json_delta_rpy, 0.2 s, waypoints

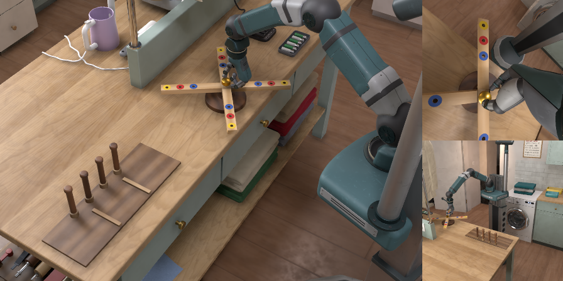R 686 -2 99, 59 12 -80, -78 -16 -60, 15, tips 15 26 124, 15 69 125, 7 44 72. Camera -441 1053 1358, 53 -46 -71, -65 -76 1

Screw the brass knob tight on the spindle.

{"arm": {"position": {"x": 0.7, "y": -0.7, "z": -0.2}, "rotation": {"roll": 0.0, "pitch": 0.0, "yaw": 1.0}, "thumb": {"thumb_x": 0.1, "thumb_y": 0.3, "thumb_z": 0.0}, "index": {"index_x": 0.2, "index_y": -0.6, "index_z": 0.6}, "middle": {"middle_x": -1.0, "middle_y": 0.0, "middle_z": 1.6}}}
